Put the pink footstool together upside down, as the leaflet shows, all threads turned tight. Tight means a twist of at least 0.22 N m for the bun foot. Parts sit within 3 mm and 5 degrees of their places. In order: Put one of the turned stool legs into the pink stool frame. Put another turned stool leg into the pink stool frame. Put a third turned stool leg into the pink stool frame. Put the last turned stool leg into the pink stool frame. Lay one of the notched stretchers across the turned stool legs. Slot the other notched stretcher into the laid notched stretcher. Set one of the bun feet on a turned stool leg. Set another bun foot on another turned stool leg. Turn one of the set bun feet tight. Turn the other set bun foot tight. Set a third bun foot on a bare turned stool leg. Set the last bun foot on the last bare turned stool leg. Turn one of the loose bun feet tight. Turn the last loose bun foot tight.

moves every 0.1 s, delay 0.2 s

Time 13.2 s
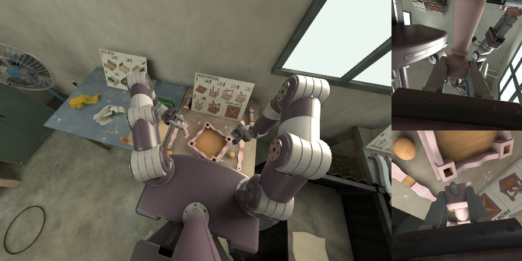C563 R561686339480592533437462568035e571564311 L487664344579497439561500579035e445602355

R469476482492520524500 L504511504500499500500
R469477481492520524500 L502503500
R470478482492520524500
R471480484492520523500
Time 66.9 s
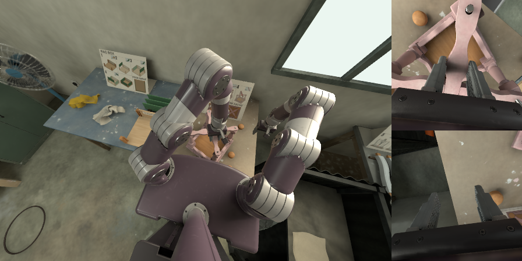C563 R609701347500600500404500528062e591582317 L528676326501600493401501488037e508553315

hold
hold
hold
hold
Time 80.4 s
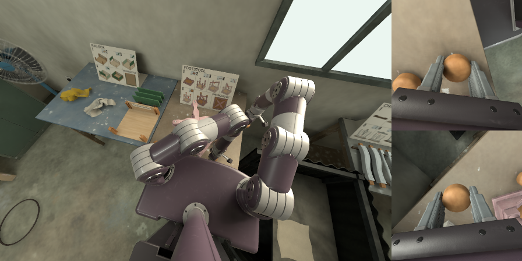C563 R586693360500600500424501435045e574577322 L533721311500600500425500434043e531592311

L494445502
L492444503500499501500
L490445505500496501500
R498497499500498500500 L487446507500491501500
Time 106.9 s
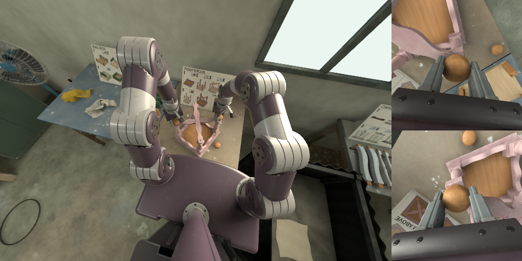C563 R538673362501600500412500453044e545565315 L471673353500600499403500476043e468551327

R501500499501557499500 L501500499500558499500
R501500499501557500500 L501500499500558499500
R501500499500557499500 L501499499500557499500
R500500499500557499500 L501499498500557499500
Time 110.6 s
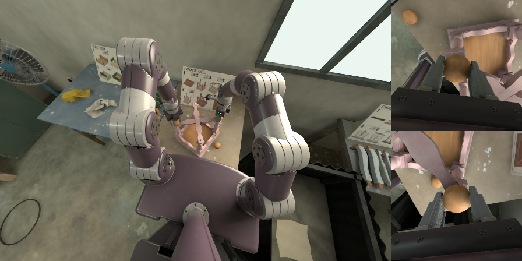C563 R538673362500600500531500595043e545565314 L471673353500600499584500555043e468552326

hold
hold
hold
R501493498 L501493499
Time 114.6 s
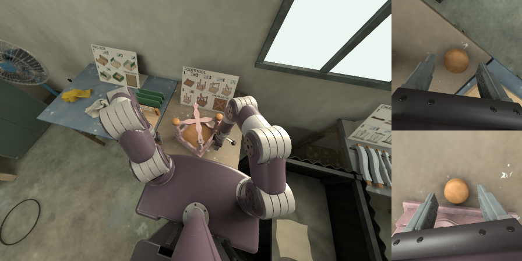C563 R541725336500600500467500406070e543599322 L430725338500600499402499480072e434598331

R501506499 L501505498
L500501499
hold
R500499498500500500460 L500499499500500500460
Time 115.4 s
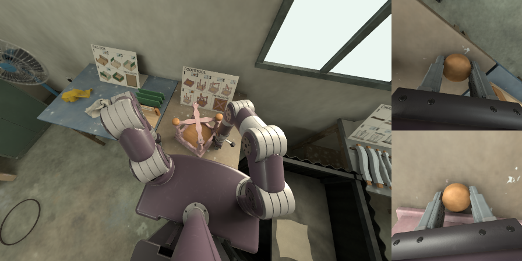C563 R541729336500600500467500406045e543603323 L430729338500600499402499480044e434602331

R500500499500500500490 L500499499501500500490
R500499499500500500490 L501499499501500500490
L501499499
hold
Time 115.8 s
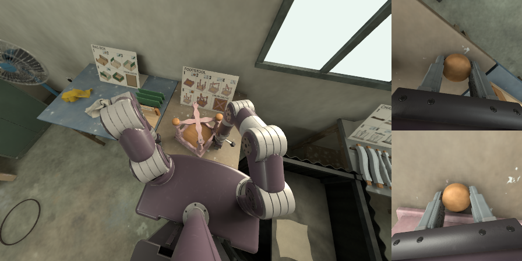C563 R541729336500600500467500406045e543603323 L430729338500600500402500480044e435602330

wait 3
R501500499
hold
Le496499508
Le494499512
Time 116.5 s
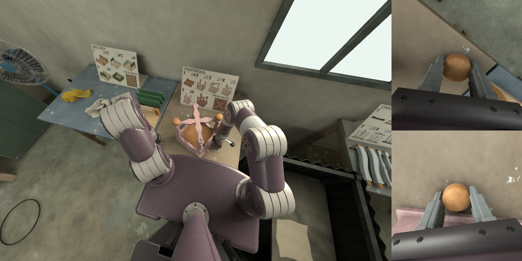C563 R541729336500600500467500406045e543603323 L430729338500600500402500480044e434602331

Le491498518
Le487498524
Le483498531
R501497499 L501498500
R500485498 L502491503504501503500
R499470496500498500500 L503481507508502505500
R499456494500489500500 L508470512507499503500
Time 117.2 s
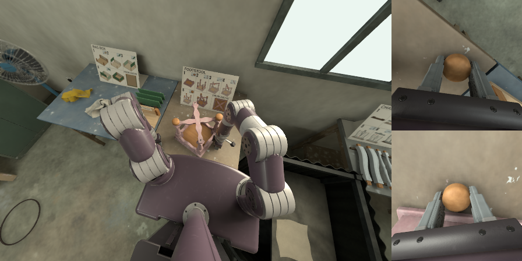C563 R541726336500600500467500406045e543600322 L431728338498600501402498481044e436601328

R497448492500479500500 L513462516504493499500
R495446492500470500500 L516457521501486497500
R493446492499465500500 L517456523499480496500
R491446492499462500500 L519456524499478496500
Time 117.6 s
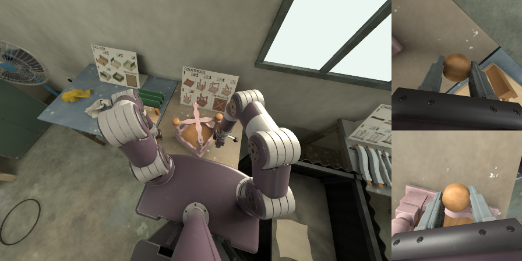C563 R539706334500600501494501400045e542580317 L435713346496600508404498471044e443587327

R489446491499460500500 L520456524499477496500
R486446489499457500500 L521456524499477497500
R482448489499454500500e497476483 L522457524499478497500e518464508
R476453489499452500500e494467468 L524457525499476497500e513481496
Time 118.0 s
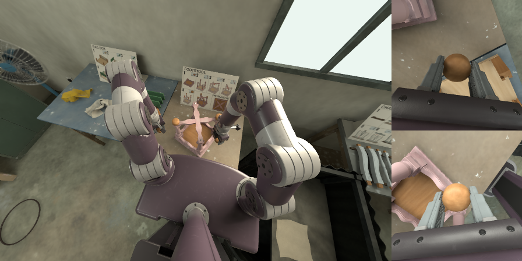C563 R535683330500600501550501413045e541560305 L443694356498600506418502442044e447568340

R470458489499450500500e496485479 L525449528498472498500e527467482
R462471489500450501500e486484479 L526446529498471500500
R457486490500454501500e480496489 L527456527498474499500
R459499494500466501500e479505497 L528462527499474498500
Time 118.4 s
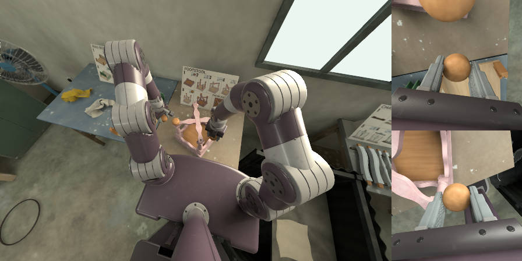C563 R522666327500600500595500467045e536549294 L453676367499600505443504418044e457555335

R468508497499478501500e482509503 L529464527499473498500
R482507498499489501500e489508504 L532466527499472498500
Re497503501 L536468526499471498500
L541474525499470498500
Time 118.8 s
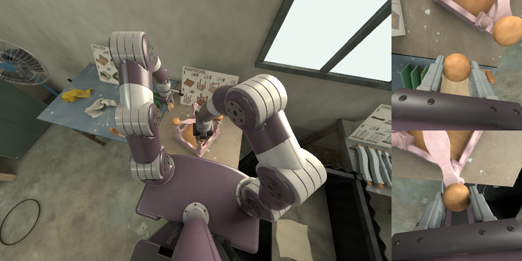C563 R509668325501600499600499503045e529552293 L465661379500600503479503402044e465551332

L544482524499469498500
L546495521499468499500
L546509516499470499500
L543523508499476499500
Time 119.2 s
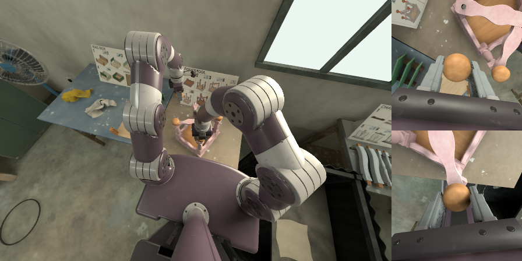C563 R508668325500600499600500503045e528552293 L483654389500600500525500403044e473554335

L537531502500482499500
L527529498500488500500
L518523496500493500500
L509513496
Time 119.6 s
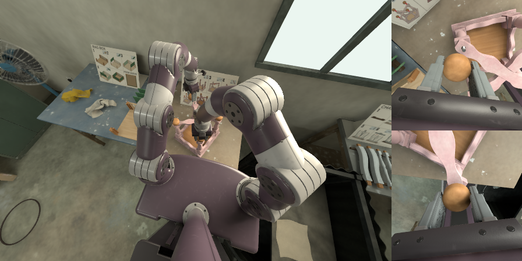C563 R508668325500600499600500503045e528552293 L498665391500600499551499414044e482563340

L503504498501499499500
hold
hold
hold
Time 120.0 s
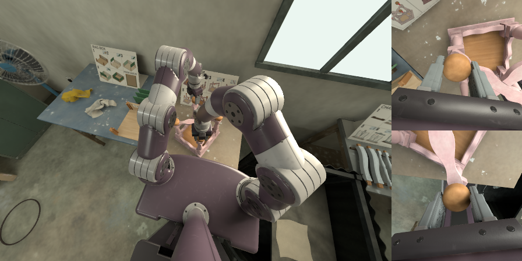C563 R508668325500600499600500503045e528552293 L501668391501600499554499416044e484565341

R501501499501500500500 L499501498500500501500
R500503499502501500500 L499504497
R500504499 L500505497
R500505499 L500504498
R501505499 L500504499
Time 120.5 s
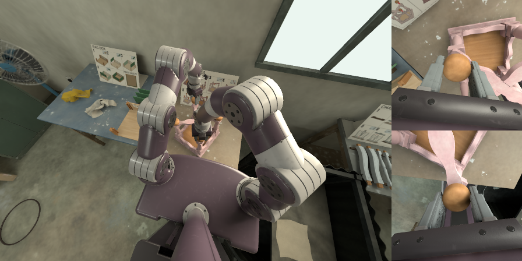C563 R508669325500600501600500502045e528552293 L500670390500600499554499416044e484566341

R501505499 L500505499
R500505499 L501505499
R500505499 L501505499
R500504499 L500504499
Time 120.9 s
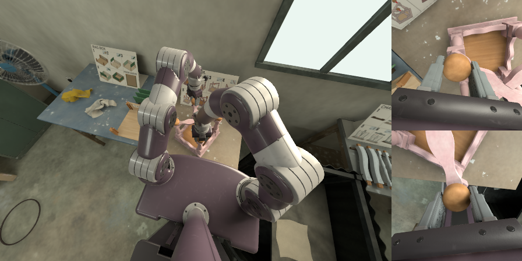C563 R508671325500600501600500502045e527554294 L500672390500600499554499416044e484568342

R501499499 L500499499
hold
hold
hold
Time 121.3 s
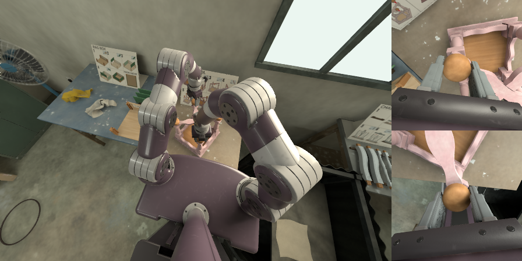C563 R508672325500600501600500502045e527554295 L500673391500600499554499416044e484568343

hold
hold
R500500499500523500500 L500500499500523500500
R500501499500546500500 L500500499500546500500
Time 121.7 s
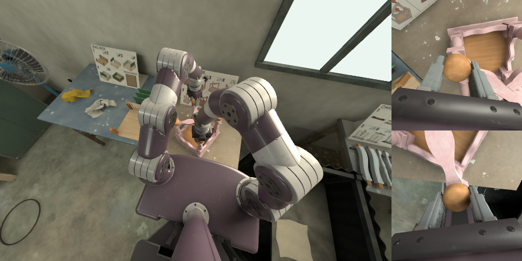C563 R508672325500600501600500502045e527554294 L500673390500600499554499416044e484568342

R500501499500555500500 L500501499500555500500
R500501499500555500500 L500501499500556500500
R500501499500555500500 L500501499500556500500
R500501500500556500500 L501501499500555500500
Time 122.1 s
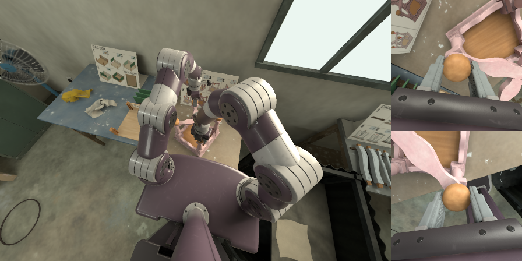C563 R508672325500600501582500442045e527555295 L500673391500600499493499400044e484568343

R500501500500556500500 L501501499500555500500
R501501500501556501500 L501501499500556500500
R501501499501556501500 L500501499500556500500
R501501500500556500500 L501501499500555500500
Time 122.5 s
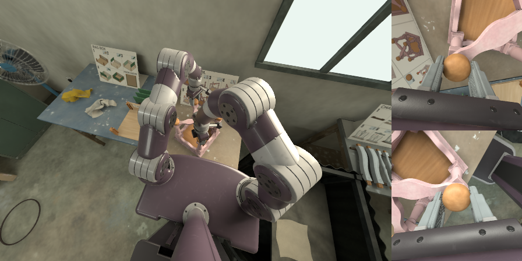C563 R508672326501600500513500401045e527555295 L501673391500600500422500438044e485568343

R501501500500555500500 L501501499500555500500
R501501499500555500500 L501501499500556500500
R501501499500556500500 L500501499500556500500
R501501499500556500500 L501501498500556500500
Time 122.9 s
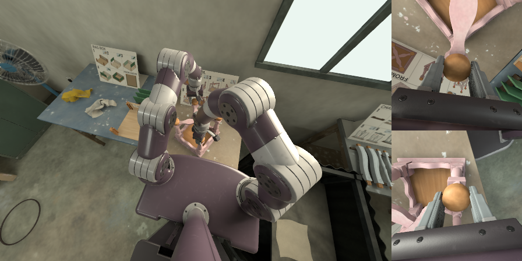C563 R508672326500600500437500423045e527555295 L501673391500600500401500515044e485568343

R501501499500556501500 L501501498500555500500
R501501499500556501500 L501501498500555500500
R501501499500556501500 L500501498499556500500
R501501498500556500500 L500501498499556500500
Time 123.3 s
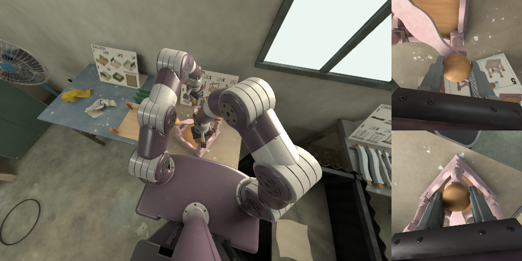C563 R508672326500600500400500495045e527555295 L501673391500600500444500583044e484568342

R501501498500556500500 L500501498500556500500
R501501498501556501500 L500501498500555500500
R501500498501556501500 L500501498500555500500
R501501499500556501500 L500501498500556500500
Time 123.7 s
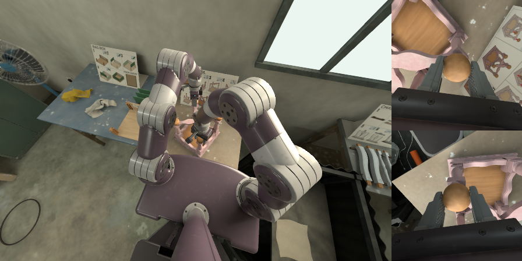C563 R508672326500600500428500570045e527555295 L501673391500600500523500597044e484568342

R500501499500555501500 L500501498499556500500
R500501499500551500513 L500501499499552500514
R501501499500533500500 L500501498500532500500
L500500499500512500500
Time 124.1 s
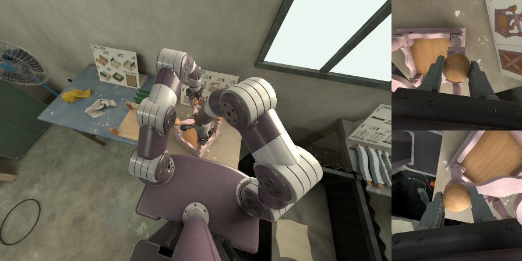C563 R508672325499600500502500600045e527555295 L500673391500600499587500549046e484569343

hold
hold
hold
R500499499
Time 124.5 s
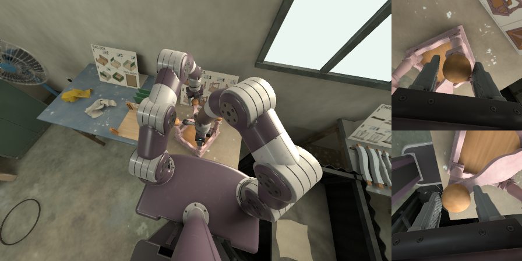C563 R509673325499600500521500598058e527555295 L500673390500600499595500531058e484569342

R500499499501496500500 L501499499500496500500
R500499499501477500500 L501499499500476501500
R500499499500457500500 L501499498501455501500
R500499499500447500500 L500499498501444500500
R500499498501445500500 L500498499500443500500
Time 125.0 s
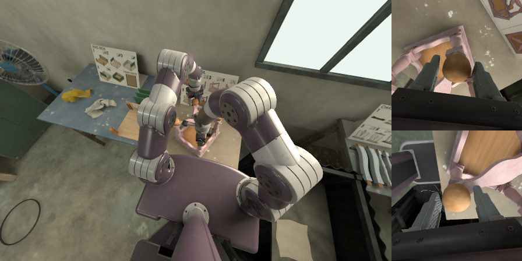C563 R508673325500600501498499600058e527555295 L500673390500600499585501553058e485569342

R500499498501444500500 L500498499500443501500
R500499499500444500500 L501499499500442501500
R500499499500445500500 L501499499500442500500
R500499499500445500500 L501498499500443500500
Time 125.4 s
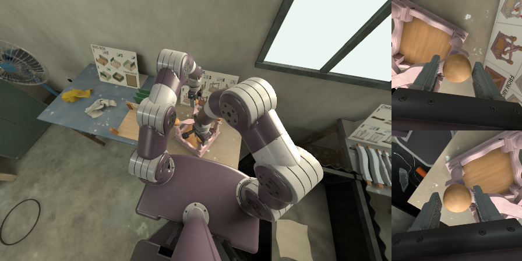C563 R508672325499600501426499567058e527555295 L500673390500600499516501599058e485569342

R500499498500444500500 L501498499501443501500
R500499498500444500500 L501499499500443501500
R501499498500445500500 L500499499500443500500
R501500499500445500500 L500499499501442500500
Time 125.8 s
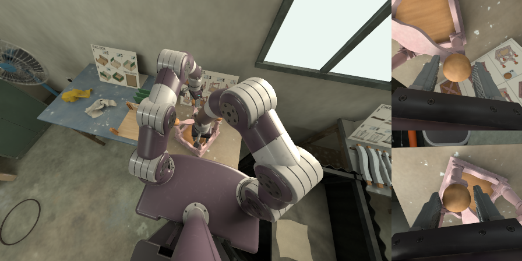C563 R508672325499600500400499491058e527555295 L501673390499600499437500577058e485569342

R500500499500445500500 L500499499501442500500
R500499499501445500500 L501499499500443500500
R500499499501444500500 L501498499500443500500
R501499499500444500500 L501498498500443500500
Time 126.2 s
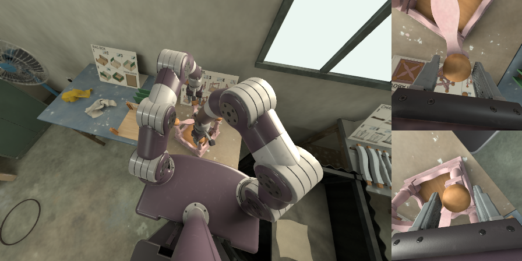C563 R508672325500600499439499421058e527555295 L501673390500600499400500503058e484569342

R501499499500445500500 L500499498500443500500
R500499499500445500500 L500499499500443500500
R500499499501444500500 L501499499501442500500
R501500499501444500500 L501499499501442500500
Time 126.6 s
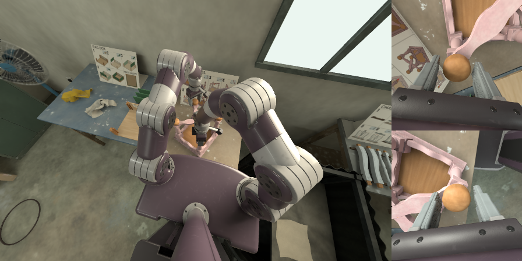C563 R508672325500600499516499401058e527555295 L501673390500600499432499427058e484569342

R501500498500445500500 L500499499500443500500
R500499498500445500500 L500499499500443500500
R500499499500445500500 L500499499500443500500
R501499499500448500460 L501499499500446500460
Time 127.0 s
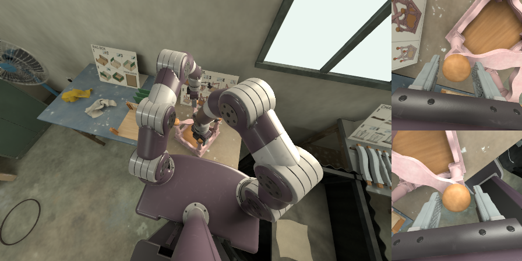C563 R508672325501600499584499445058e527555294 L501673390501600499510499401058e484569342

R501499499500467501460 L501499499500466500460
R500499499500488501460 L500499498500488501460
R500499499500499500490 L500499498501499501490
R500499499501501500490 L500499499501500500490
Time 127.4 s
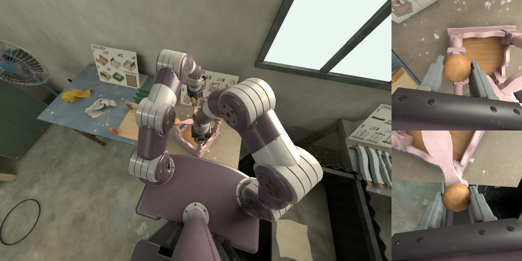C563 R508672325501600500600499502045e527555294 L501673390501600499567499425045e484569342

R500499499501500500490 L500499499500500500490
hold
hold
hold
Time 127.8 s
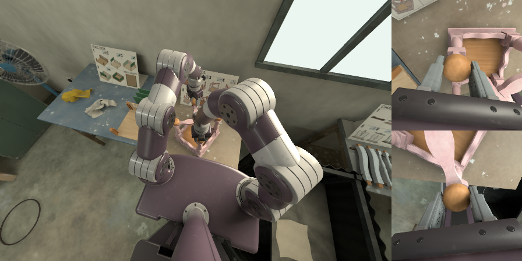C563 R508672325501600500600499502045e527555294 L501673390501600499567499425044e484569342

hold
R500500499500523501500 L501499498500523500500
R500500499501546500500 L501500499501546500500
R500500499501555500500 L501500499501555500500
R500500499501556500500 L500500499500555500500
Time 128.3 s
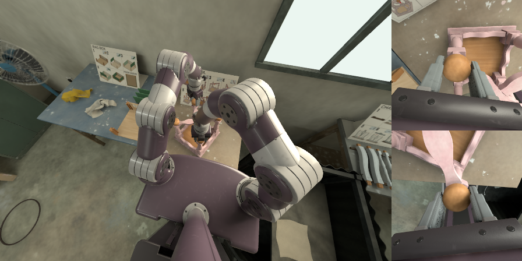C563 R508672325501600500598499480045e527555294 L501673390500600499548499412044e484569342

R500500500501556500500 L500500499500556500500
R500500500501555500500 L500500499501556499500
R500500500501555500500 L501499499501556499500
R500500500501556500500 L501499499501555500500
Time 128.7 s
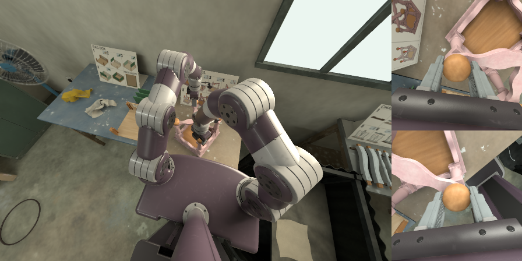C563 R508672325501600500551499414045e527555295 L501673390500600499468499405044e484569342

R500500500502556500500 L501500499500555500500
R501500500502555500500 L501500499500555499500
R501500500501555500500 L501500499500556499500
R501500500501556500500 L501500499501556499500
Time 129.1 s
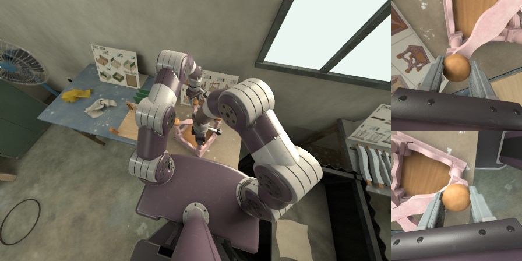C563 R508672325501600500472500404045e527555295 L501673390500600499409500459044e484569342

R501500499501556499500 L501500499501555499500
R501500499501555499500 L501499499500555499500
R501500499501555499500 L501499499500556499500
R502500499501556499500 L501499498500556499500
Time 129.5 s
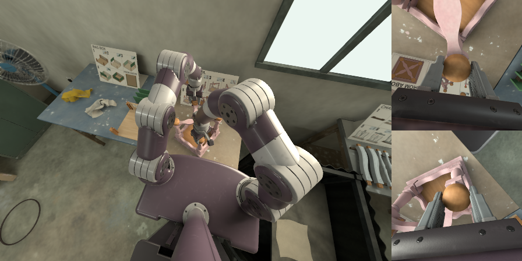C563 R508672326501600499410501456045e527555295 L501673390500600499408501539044e484569342

R502500499501556499500 L501499498500556499500
R502500498501556499500 L501499498500555500500
R501500498501555499500 L501499499499555500500
R501500498501555499500 L501499499499556500500
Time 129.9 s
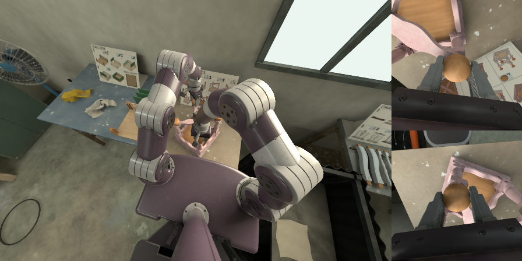C563 R508672326501600499407501536045e527555295 L501673390501600499467501594044e484569341

R501500498500556499500 L500500498500556500500
R501500498500556500500 L500500498500556499500
R501500498500556500500 L500500498500555500500
R501500499500552500513 L501500499500552500513
